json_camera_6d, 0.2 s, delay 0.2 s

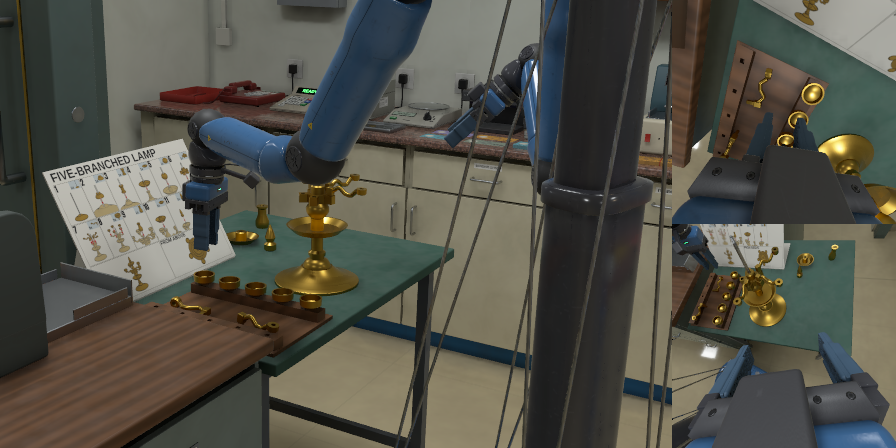R 250 -188 1883, -70 63 33, 20 -27 94, 94. L -255 33 1754, -6 96 28, 29 -25 92, 32. Base. Camera 673, 2 -96 -28
{"right": {"position": [0.250, -0.188, 1.883], "rotation": [-0.683, -0.727, -0.070, 0.195, -0.275, 0.941], "gripper": 0.094}, "left": {"position": [-0.255, 0.033, 1.754], "rotation": [-0.956, -0.139, 0.260, 0.288, -0.253, 0.924], "gripper": 0.032}, "base": [0.000, 0.000, 0.000]}

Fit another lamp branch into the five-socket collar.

{"right": {"position": [0.250, -0.188, 1.883], "rotation": [-0.683, -0.727, -0.070, 0.196, -0.275, 0.941], "gripper": 0.094}, "left": {"position": [-0.285, 0.088, 1.725], "rotation": [-0.906, -0.183, 0.383, 0.418, -0.237, 0.877], "gripper": 0.032}, "base": [0.000, 0.000, 0.000]}
